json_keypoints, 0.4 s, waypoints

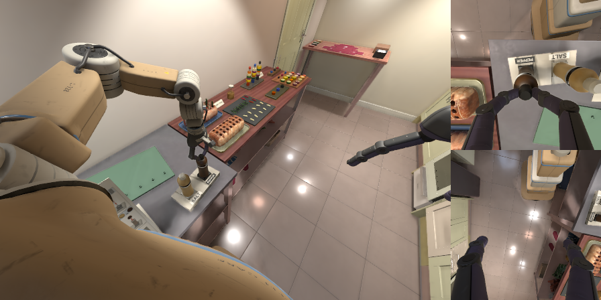R 375 -165 438, 0 0 -100, 0 100 0, 126, tips 0 -74 146, 0 74 147. L 388 338 178, 0 0 -100, -99 12 0, 16, tips 0 16 145, 0 -17 145. Base. Head 30 48. Camera 85 41 678, 58 33 -75, 50 -87 0
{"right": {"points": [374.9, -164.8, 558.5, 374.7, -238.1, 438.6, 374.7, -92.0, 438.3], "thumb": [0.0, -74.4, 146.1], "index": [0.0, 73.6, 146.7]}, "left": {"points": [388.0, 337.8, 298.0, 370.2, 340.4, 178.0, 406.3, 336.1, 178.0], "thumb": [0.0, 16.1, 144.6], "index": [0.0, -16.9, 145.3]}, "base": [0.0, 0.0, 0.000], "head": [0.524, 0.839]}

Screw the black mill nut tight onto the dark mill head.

{"right": {"points": [374.9, -165.1, 558.5, 374.6, -238.3, 438.6, 374.6, -92.2, 438.4]}, "left": {"points": [388.2, 337.8, 298.4, 382.2, 346.5, 178.4, 394.8, 329.3, 178.4], "thumb": [0.0, -13.5, 127.9], "index": [0.0, 26.2, 117.3]}, "base": [0.1, -0.1, 0.000]}
